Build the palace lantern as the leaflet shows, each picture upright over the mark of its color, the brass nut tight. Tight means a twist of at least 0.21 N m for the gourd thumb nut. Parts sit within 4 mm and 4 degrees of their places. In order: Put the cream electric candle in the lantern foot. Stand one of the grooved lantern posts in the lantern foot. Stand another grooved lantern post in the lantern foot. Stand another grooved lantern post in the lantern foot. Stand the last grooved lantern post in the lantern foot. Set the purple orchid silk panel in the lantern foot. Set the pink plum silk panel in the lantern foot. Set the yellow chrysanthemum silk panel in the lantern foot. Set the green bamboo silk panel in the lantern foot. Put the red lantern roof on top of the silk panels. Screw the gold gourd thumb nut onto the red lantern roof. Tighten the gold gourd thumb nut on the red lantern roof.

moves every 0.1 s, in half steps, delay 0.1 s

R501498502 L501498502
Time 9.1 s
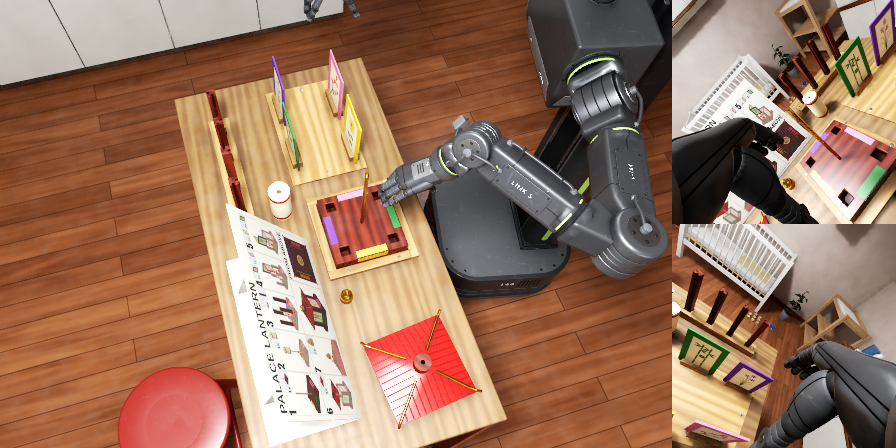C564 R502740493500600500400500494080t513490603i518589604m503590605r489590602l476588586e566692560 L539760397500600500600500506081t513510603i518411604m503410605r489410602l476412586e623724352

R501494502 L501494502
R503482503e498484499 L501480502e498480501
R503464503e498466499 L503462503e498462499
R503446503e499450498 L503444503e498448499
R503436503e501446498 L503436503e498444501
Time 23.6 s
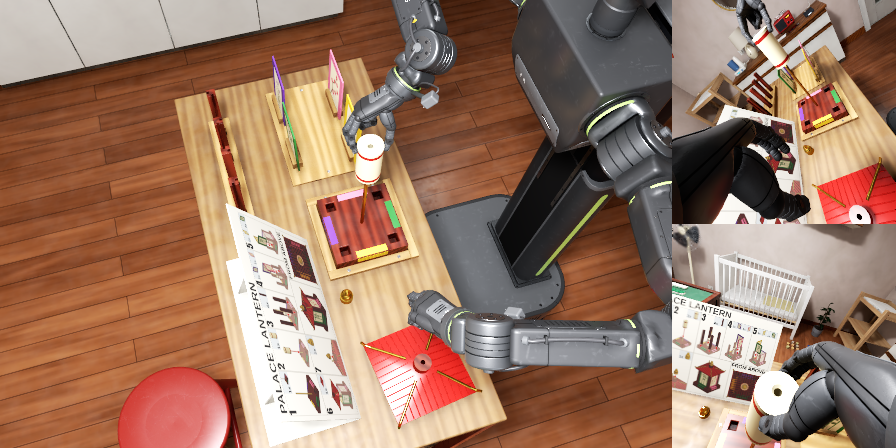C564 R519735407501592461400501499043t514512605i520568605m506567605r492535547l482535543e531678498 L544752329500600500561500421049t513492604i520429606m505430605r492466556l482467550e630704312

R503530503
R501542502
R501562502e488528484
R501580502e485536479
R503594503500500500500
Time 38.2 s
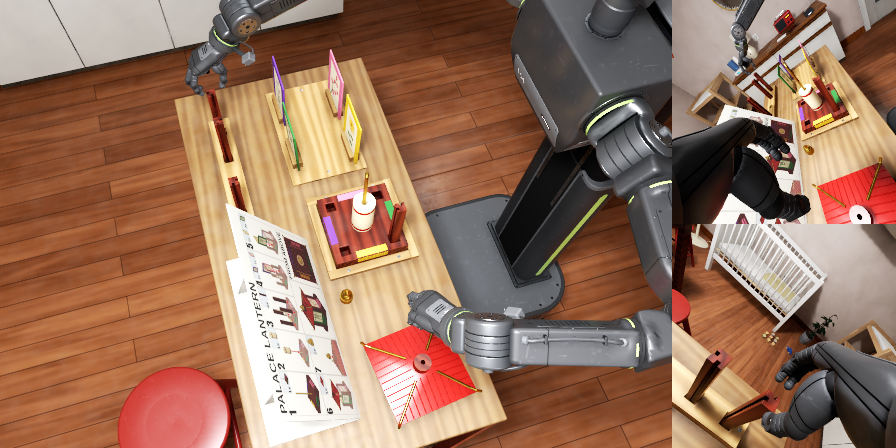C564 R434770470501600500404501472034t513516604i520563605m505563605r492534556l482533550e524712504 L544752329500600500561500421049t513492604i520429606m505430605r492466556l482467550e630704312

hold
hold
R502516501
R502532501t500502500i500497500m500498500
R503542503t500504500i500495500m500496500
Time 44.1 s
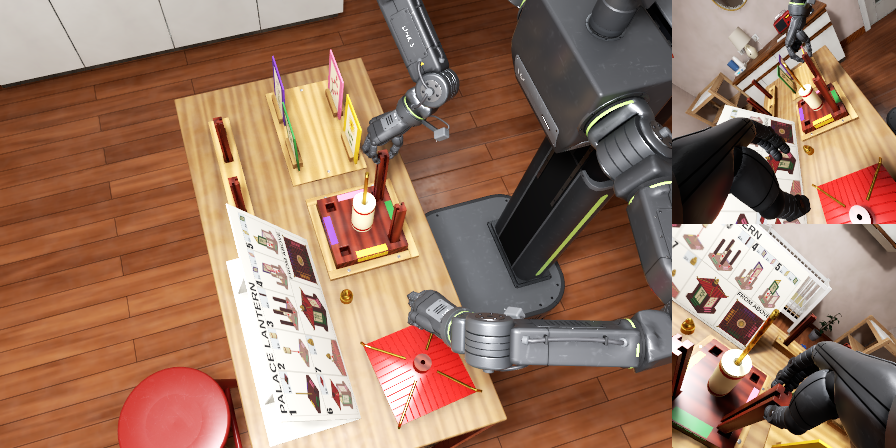C564 R528771424499600494402498479016t514522604i520550605m505552605r492536547l482535542e527689492 L544752329500600500561500420049t513492604i520429606m505430605r492466556l482467550e630704312

R501532502
R501532504t500509498e495518486
R501528504
R501518502
hold
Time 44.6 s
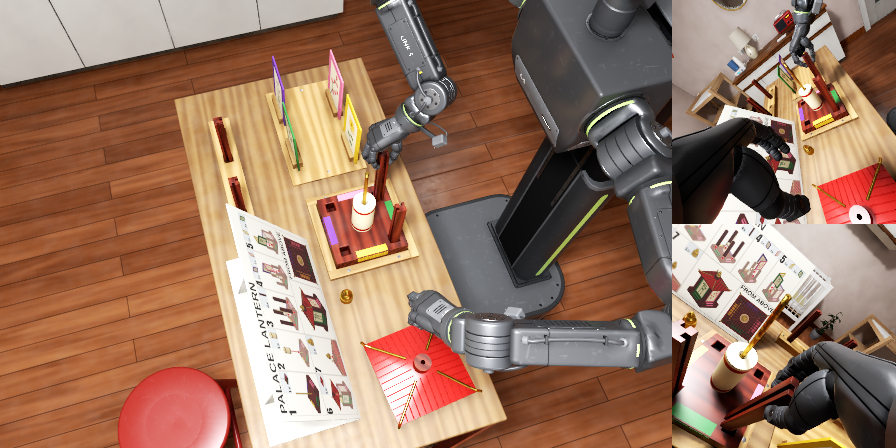C564 R528777424500600494402498479016t514522604i520550605m505552605r492536547l482535542e526692490 L544752329500600500561500421049t513492604i520429606m505430605r492466556l482467550e630704312

hold
hold
R501494502
R501486502
hold
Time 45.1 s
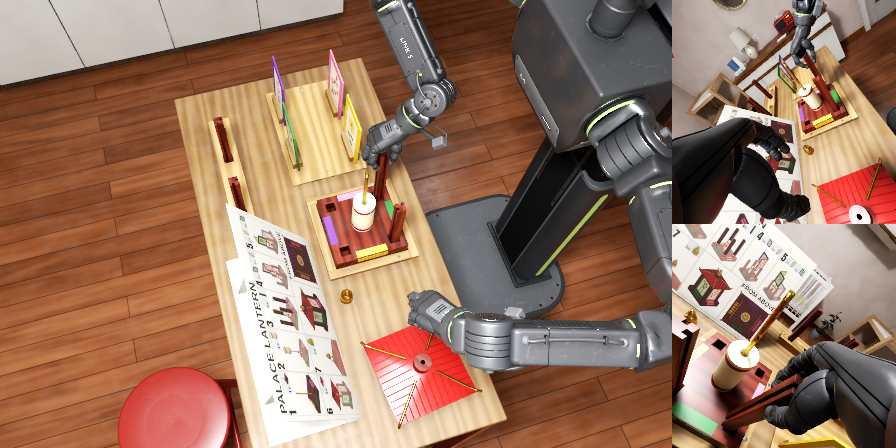C564 R528777424500600494402498479016t513522604i520550605m505552606r492536547l482535542e526693490 L544752329500600500561500421049t513492604i520429606m505430605r492466556l482467550e630704312

hold
hold
hold
R501498502506502502500e503490482
R502500501512504501500e505482466
R502504501e508480463
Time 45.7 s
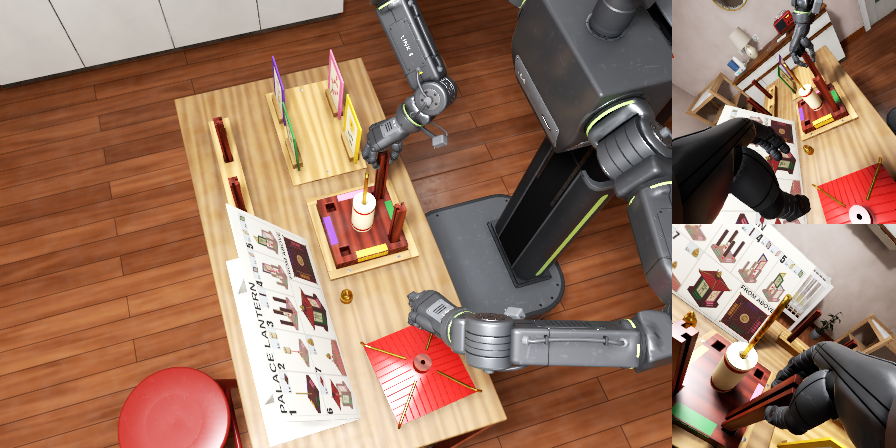C564 R528776424499600495402498479016t513522604i520550605m505552606r492536547l482535542e526692489 L544752329500600500561500421049t513492604i520429606m505430605r492466556l482467550e630704312

R502508501e508486471
R501514502
R501518504
R501526504
R501530502
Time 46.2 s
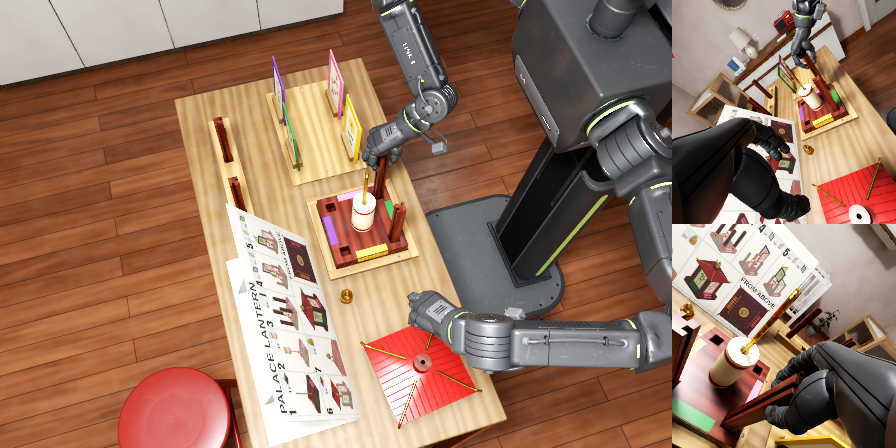C564 R528779424499600500402499481016t513522604i520550605m505552606r492536547l482535542e527690484 L544752329500600500561500421049t513492604i520429606m505430605r492466556l482467550e630704312

R502528501
R502524501
R503514503
hold
hold
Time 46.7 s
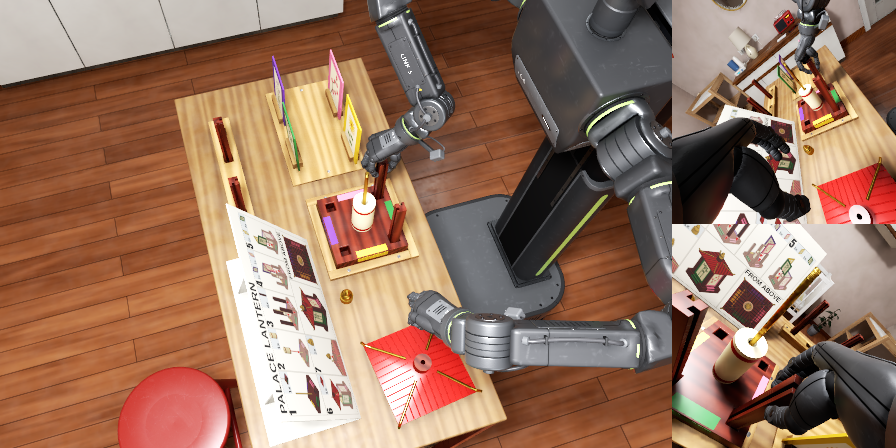C564 R528785424499600500402499481016t513522604i520550605m505552606r492536547l482535542e526694482 L544752329500600500561500421049t513492604i520429606m505430605r492466556l482467550e630704312

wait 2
Rt501505499i499497499m500499499
R499498502t500499500i500499500m500499500
Ri500501500m500501500
R501496502t500499500i500502500m500502500
R501496502t500498500i500503500m500503500
R501490502t500497500i500503500m500503500
